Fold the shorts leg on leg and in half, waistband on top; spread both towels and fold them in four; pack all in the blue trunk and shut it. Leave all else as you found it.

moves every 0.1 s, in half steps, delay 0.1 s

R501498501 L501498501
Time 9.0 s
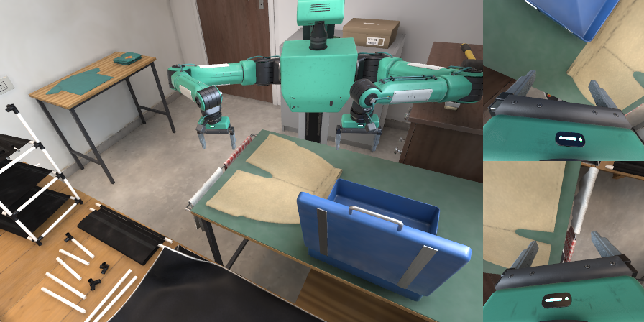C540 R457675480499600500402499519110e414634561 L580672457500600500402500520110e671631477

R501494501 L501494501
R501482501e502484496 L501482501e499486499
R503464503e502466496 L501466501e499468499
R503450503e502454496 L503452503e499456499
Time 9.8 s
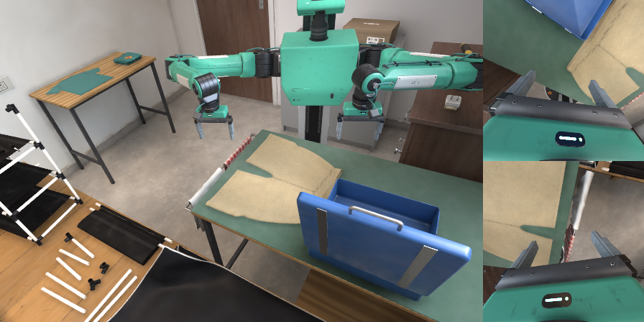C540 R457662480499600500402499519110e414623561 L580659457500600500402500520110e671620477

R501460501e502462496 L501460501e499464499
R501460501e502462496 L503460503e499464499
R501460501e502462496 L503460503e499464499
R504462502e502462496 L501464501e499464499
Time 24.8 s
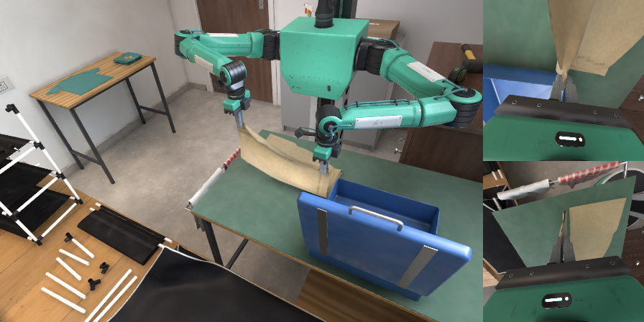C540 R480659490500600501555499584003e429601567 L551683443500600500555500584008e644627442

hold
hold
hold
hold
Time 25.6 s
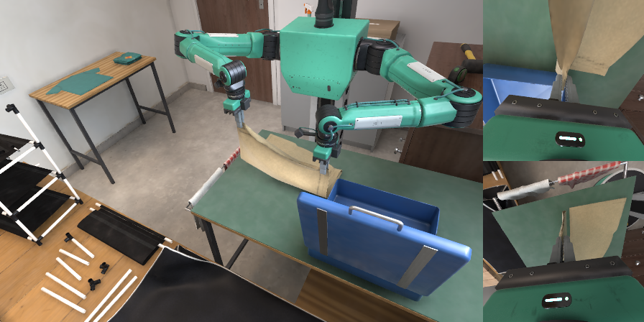C540 R480659490500600501555499584003e429601567 L551683443500600500555500584008e644627442

hold
hold
hold
hold
R517500528499500501500 L509496516
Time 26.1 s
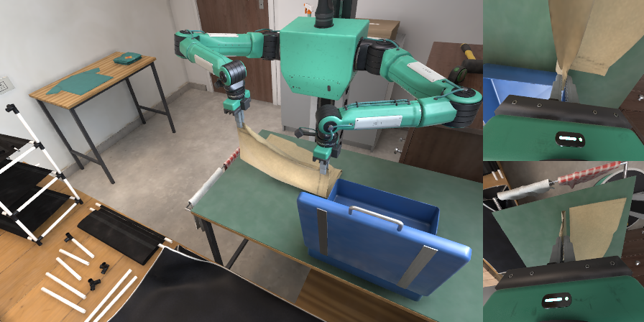C540 R480659490500600501555499584003e429601567 L551683443500600500555500584008e644627442

R533504554 L517494531
R541510566 L522498536
R541516563499502499500e493498519 L522506536
R537526558 L521512535
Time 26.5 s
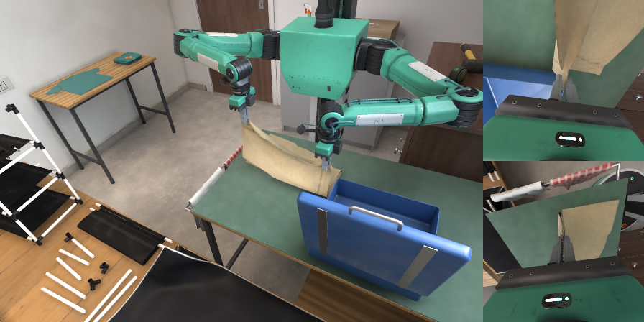C540 R486660499499600500555500584003e428601571 L554682448500600500555500584008e647627443

R535530557 L522514534
R535534557 L522516534
R536538554 L520518534
R536542554501502501500 L520520534e511502503
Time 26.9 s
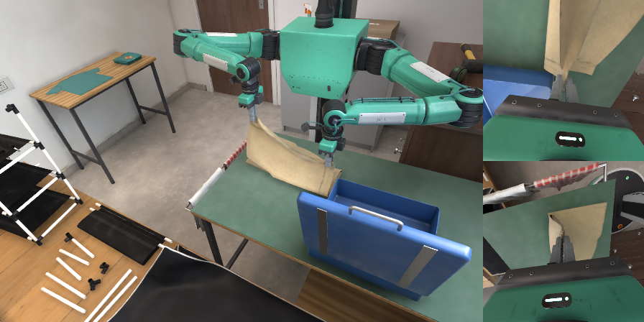C540 R493667511500600500556500583003e426602574 L558686455500600500555500584008e651629444

R533544551 L520522531e514504504
R530548548 L518524529
R529550547 L517526528
R526552544e498522489 L516526526
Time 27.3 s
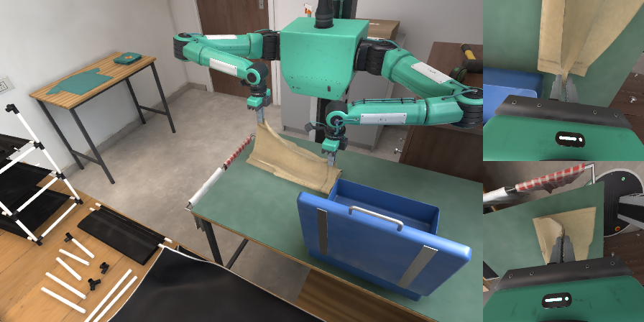C540 R501677522499600500556500583003e426606573 L562691461500600500555500584008e654630445

R528556542e501524483 L517528528
R525558539500502500500 L517530525
R524560538 L515532522
R521558532 L512530519
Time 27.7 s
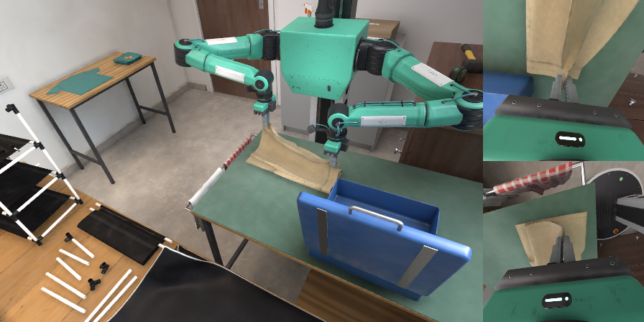C540 R506689530500600500557500582003e426612570 L566697466500600500555500584008e656633446

R516556526 L510530518
R512552522 L509528513
R510548518 L508526512
R506542513500502500500e503528489 L505522509e503508500
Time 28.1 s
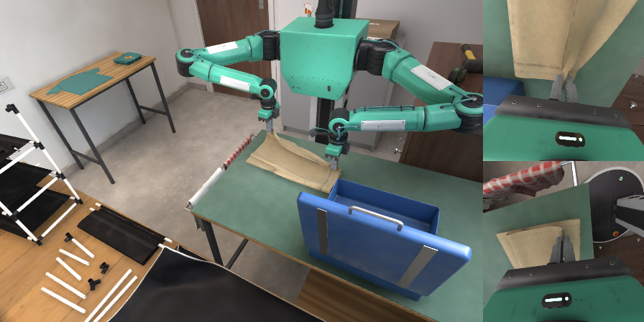C540 R510701536500600500557500582003e426621566 L568704470500600500555500584008e657637446

R505534509 L503518506
R503526506 L501514504
R501520504 L501510504
R500510503 L501504501
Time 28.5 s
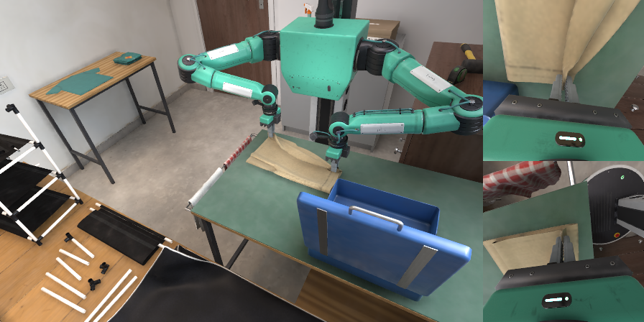C540 R511709538500600500558500582003e427627565 L569709471500600500555500584008e657638446

hold
hold
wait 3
R500500500
hold
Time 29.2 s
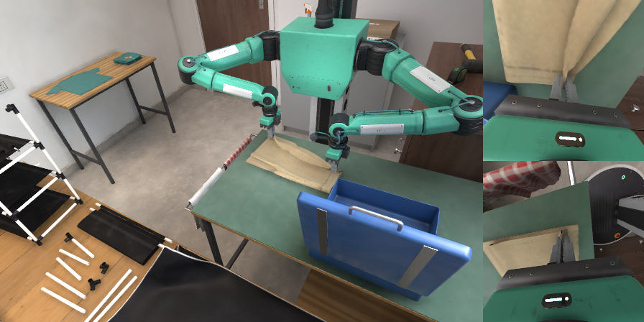C540 R511710538500600500558500582003e427628565 L569709471500600500555500584008e657639446

R501500501
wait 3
L500500503
R501502501e501496499 Le497496500
Re501494499 Le497492500
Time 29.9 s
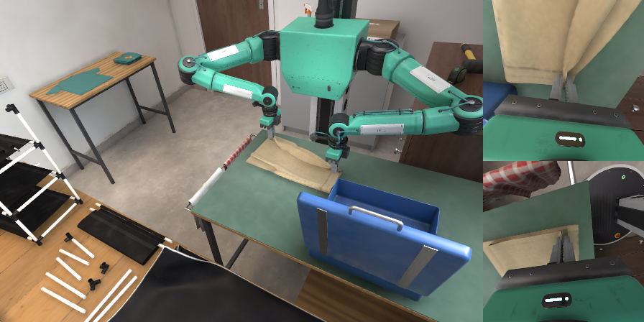C540 R511711538500600500558500582003e427628564 L569709471500600500555500584008e657639446

Re501492499 L500500500e496488501
R499500501e501492499 Le496486501
R499500501e501490499 Le494482500
Re503490497 Le494482500
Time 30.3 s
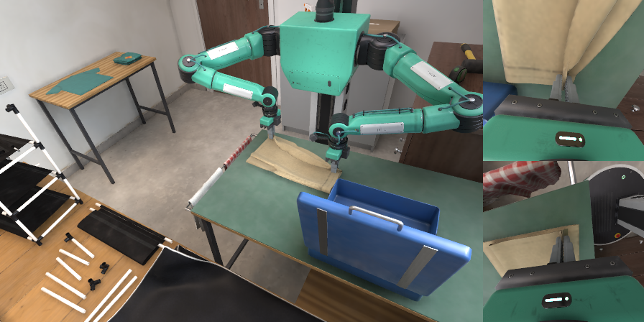C540 R511711538500600500558500582003e428626564 L569710471500600500555500584008e657636447

Re503488497 Le496482501
Re504488499 Le494482503
Re504488499 L503500503e494480503
Re504488499 Le493478501
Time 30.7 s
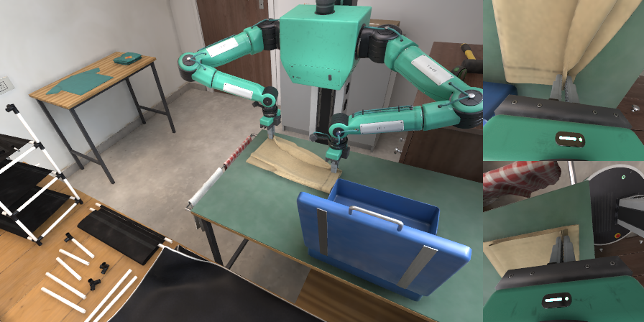C540 R511711538500600500558500582003e428624563 L569709471500600500555500584008e656632447

Re504486499 Le493480501
Re504486499 Le494482503
Re504486499 Le494480503
Re504486499 Le491480502
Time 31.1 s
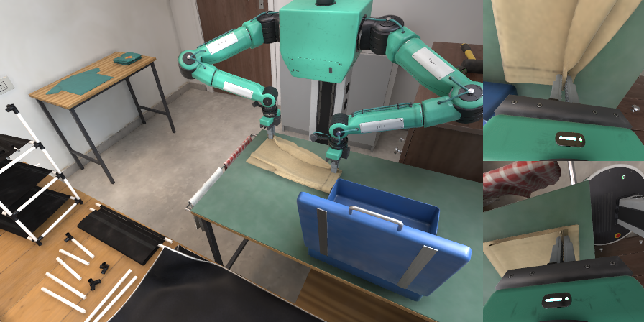C540 R511711538500600500558500582003e429621563 L569710471500600500555500584008e655628447

R500498503e504488499 Le493484501
Re503492500 L500496503e496490501
hold
hold
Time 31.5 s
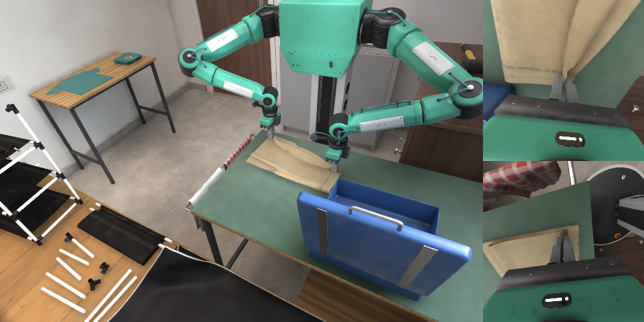C540 R511711538500600500558500582003e430619563 L569709471500600500555500584008e654624448

hold
hold
hold
R496486496497500503500 L497490497496500501500
R491472487493500504500 L495482491493500504500
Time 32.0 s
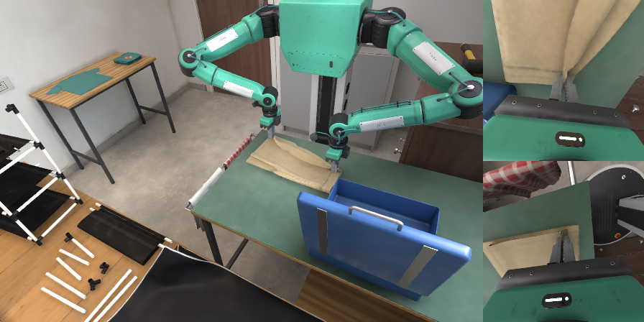C540 R511711538500600500558500582003e430619563 L569709471500600500555500584008e654624448

R485458478490500507500 L492474488488500508500
R482448471488498508500 L489466485484500509500
R476434462482498510500e491452502 L485458478480500510500
R472426458481498512500e490444504 L484454474478502512500
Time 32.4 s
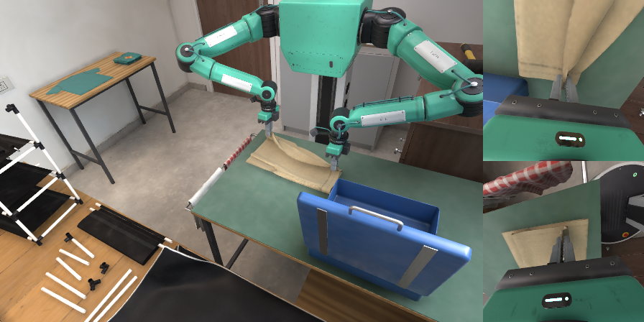C540 R508701532495600492557510582003e429613563 L567703468494599490554511583008e655622448

R470426457480500513500e493444504 L484456474478500515500
R471430456478500515500 L483460475475500514500
R472436455478498515500 L484468477475500514500
R472444458478498515500 L485474478475500514500
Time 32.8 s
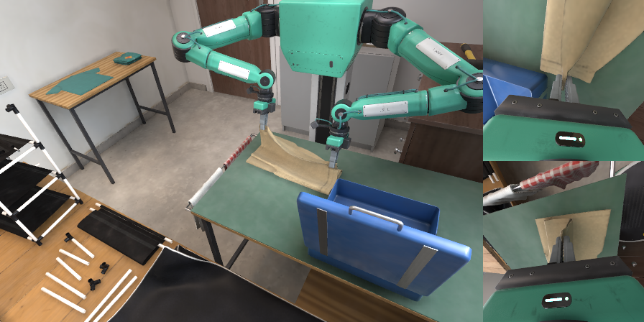C540 R501686522485596476554528579003e427602564 L563695462484595473552531579008e657619448

R472452460475500514500 L485480478475500514500
R474456462474500516500 L485482478474500516500
R475460463474500516500e501482499 L485482481474500516500
R476460462474500516500e502480496 L488482481475502514500
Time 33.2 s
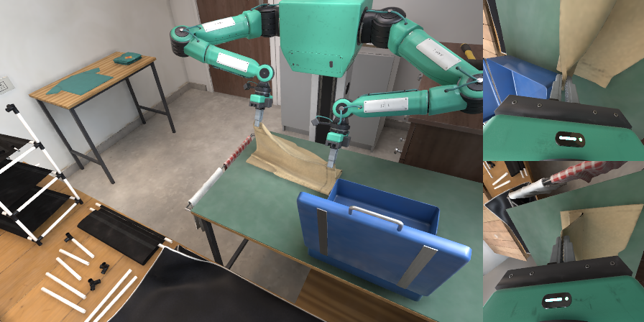C540 R495676513476588459550547573003e427597565 L560690457474586457548551572008e659620449

R475462463474500516500 L488484481475502514500
R476464465472500517500 L488484481475500514500
R476468468472500517500 L488486484475500514500
R478468466474500516500 L488484484475500514500
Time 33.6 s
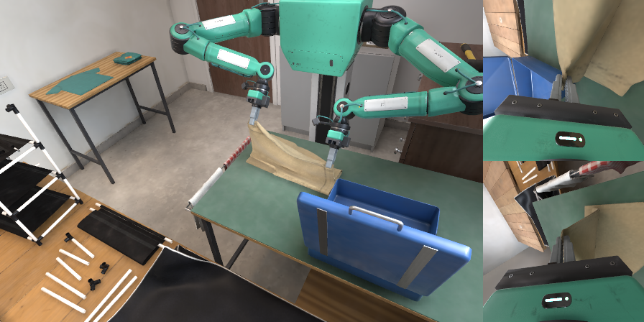C540 R490668505466575443543566561003e427594565 L557687452465574442542567561008e659622450

R479472468475500517500 L489486485475500514500
R481476474477500516500 L491488487475500514500
R485484478478500512500e509494486 L492490488480500513500
R491490481482500510500e535426447 L495494491484500509500e493510498
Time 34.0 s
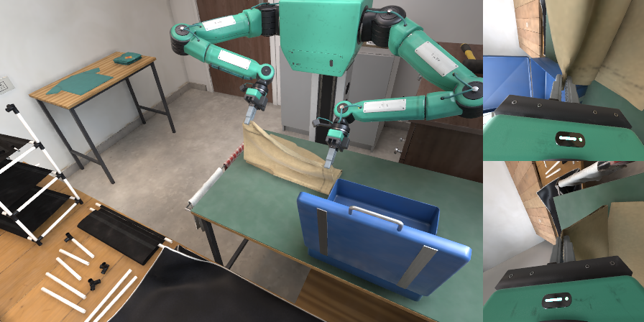C540 R485663498458560431535580548003e427594564 L554685449458559431534581548008e660626451

R495492486487500509500e562380419 L497494494487500506500
R493490490488500508500e572382424 L499494496490500507500
R493494498e553428454 L500498500
hold
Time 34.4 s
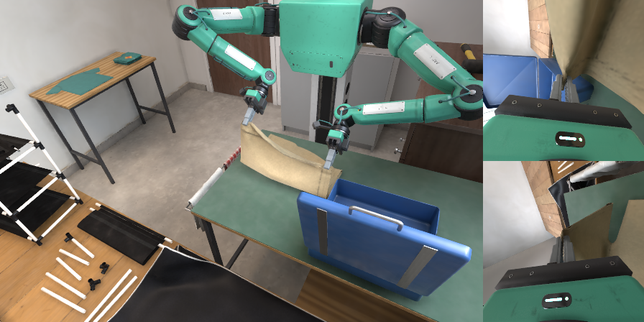C540 R484662495456550425530587540003e438576550 L554684447455550426529586541008e659628451

hold
hold
hold
hold
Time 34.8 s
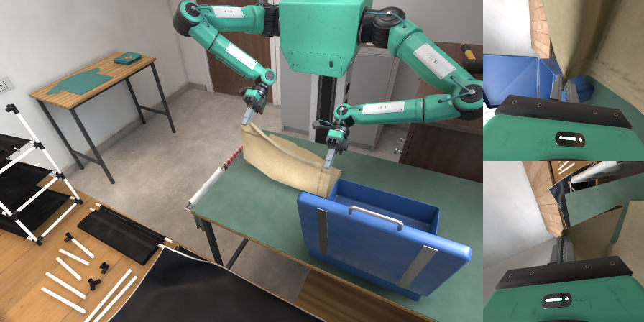C540 R483662495455550426530587540003e441572548 L553684447455550426529586541008e659628451

hold
L500498503
hold
hold
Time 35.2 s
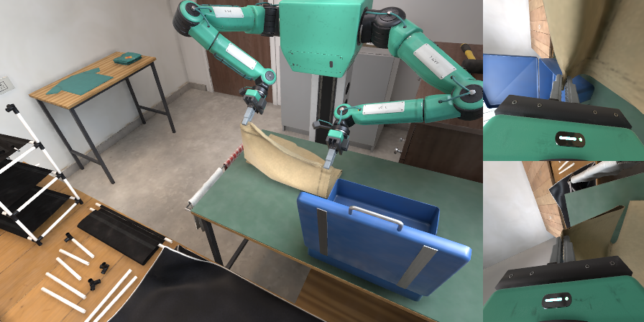C540 R484662495455550426530586540003e441572549 L554684447455550426529586541008e659628451

hold
hold
hold
hold
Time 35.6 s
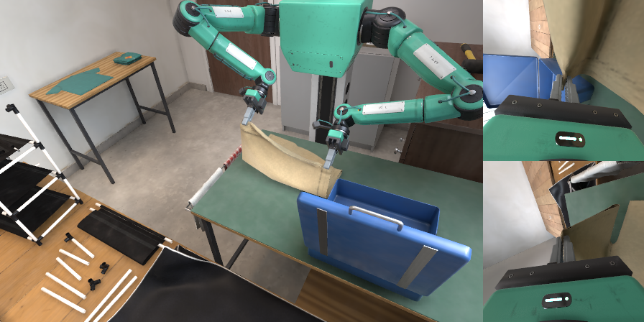C540 R484662495455550426530586540003e441572549 L554684447455550426529586541008e659628451

hold
hold
hold
hold
hold
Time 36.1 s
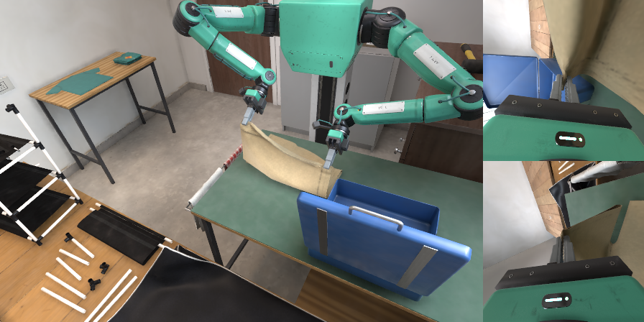C540 R484662495455550426530586540003e441572549 L554684447455550426529586541008e659628451

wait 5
R501504504499502501500 L501500504499500501500
R504508507500504503500 L504504507
R507514510503506503500 L505508509497500500500
R509520513503508503500 L506508513496500501500
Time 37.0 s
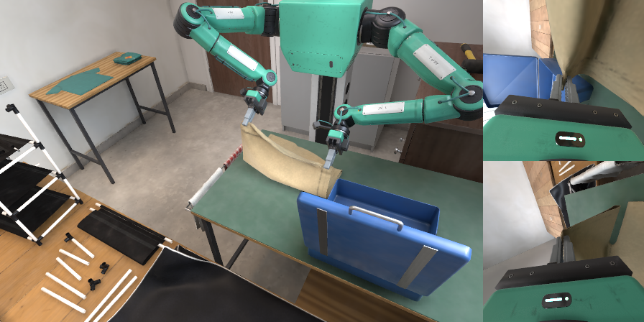C540 R484663496453550427530587540003e441573547 L554685448455550426529587541008e659629451

R510524518503510503500 L509510516
R512526522504510504500 L510512518497500503500
R514528525503510506500 L512514522494500503500
R518530529503512506500 L514514525494500503500
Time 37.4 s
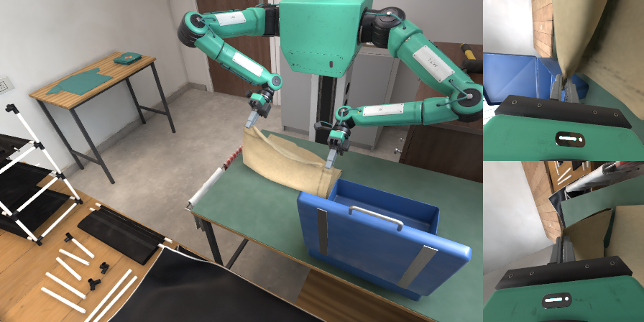C540 R486668499447550432530586540003e444580541 L556688451454547425527588538008e660631452

R521528532504510504500e526546466 L514514525494500503500
R521526535503508503500e524540470 L514514525
R521522538503508503500 L516514526497500503500
R522522539503506503500 L516516526
